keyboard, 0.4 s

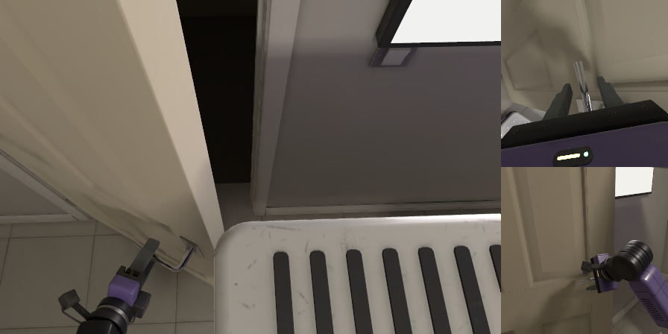R -201 827 147, 19 61 77, 28 -79 55, 50. Camera 1854, 1 92 39, 100 -1 0

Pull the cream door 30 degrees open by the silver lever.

> a14 r48 s60
